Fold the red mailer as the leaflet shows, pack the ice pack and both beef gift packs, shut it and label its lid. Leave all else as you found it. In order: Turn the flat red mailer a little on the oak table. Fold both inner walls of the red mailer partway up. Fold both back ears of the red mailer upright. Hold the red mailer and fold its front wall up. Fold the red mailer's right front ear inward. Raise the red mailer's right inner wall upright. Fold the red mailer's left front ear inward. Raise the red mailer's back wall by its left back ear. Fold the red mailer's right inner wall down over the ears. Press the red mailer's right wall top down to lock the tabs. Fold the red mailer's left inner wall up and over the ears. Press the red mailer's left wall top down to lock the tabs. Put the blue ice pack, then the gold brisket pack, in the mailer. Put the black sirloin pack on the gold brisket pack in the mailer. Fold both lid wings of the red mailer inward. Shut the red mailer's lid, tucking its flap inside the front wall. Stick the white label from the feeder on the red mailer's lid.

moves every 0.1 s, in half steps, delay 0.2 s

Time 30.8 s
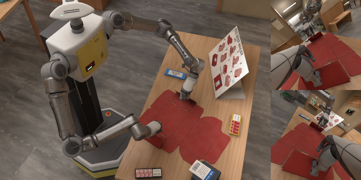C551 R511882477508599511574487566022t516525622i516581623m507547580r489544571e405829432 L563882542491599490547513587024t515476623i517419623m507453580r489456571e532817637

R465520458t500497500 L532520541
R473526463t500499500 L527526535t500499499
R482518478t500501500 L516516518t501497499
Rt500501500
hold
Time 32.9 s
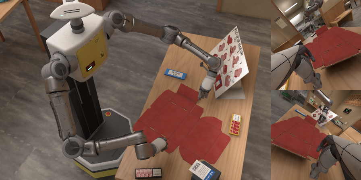C551 R519882451509599511574486566028t515520622i516581623m507547580r489544571e410820426 L591882541490599489547514587028t515480622i517419623m507453580r489456571e541813616

R533534526 L482534461
R530534528 L479534464
R525532529 L477532467
R521530526 L476530470
R512526516 L484526482
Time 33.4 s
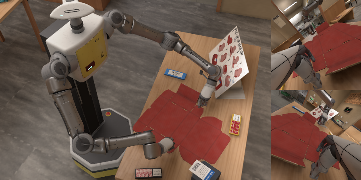C551 R528890456509599511574486566028t515520622i516581623m507547580r489544571e421823433 L588890531491599489547514587028t515480622i517419623m507453580r489456571e540816605

R503520508 L493520493
R503512508 L493508493
R505502511 L487500489t500500501e502496489
R508502514t500501500 L485500486e503498490
R509498516 L486498488
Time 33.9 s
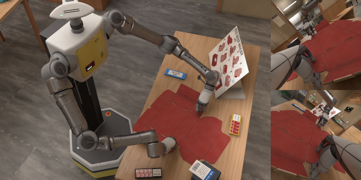C551 R532895459509599511574486566028t515519622i516581623m507547580r489544571e426826438 L586895527491599489547514587028t515480621i517419623m507453580r489456571e538819600

R508486514 L487486489
R507470513t501507500 L489472491t501495500
R505462511t502509500 L489462491t502492500
R505460514t502512499 L487460489t502489499
R506462515t502513499 L485464486t502487499
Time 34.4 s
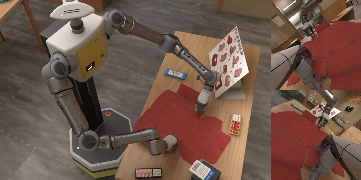C551 R534892461509599510574487566035t513512623i516581623m507547580r489544571e427826438 L584892525492599490547513587036t513488623i517419623m507453580r489456571e539818603

R508466519t503515498 L484466484t503485498
R511470522t503516498 L482470481t503484498
R513474525t503516498 L479476478t503483497
R518478529t503517498 L474480474t503483497
R520482532t503516498 L472482471t503483498
